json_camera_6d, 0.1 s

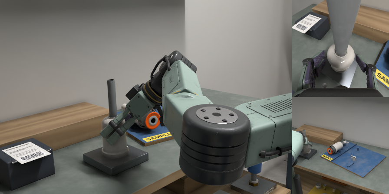R -80 90 939, -64 64 42, 33 -26 91, 88. Camera 421, -4 -97 -26
{"arm": {"position": [-0.080, 0.090, 0.939], "rotation": [-0.690, -0.723, 0.047, 0.335, -0.260, 0.906], "gripper": 0.088}}

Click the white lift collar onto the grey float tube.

{"arm": {"position": [-0.052, 0.067, 0.928], "rotation": [-0.697, -0.716, 0.046, 0.327, -0.260, 0.909], "gripper": 0.088}}
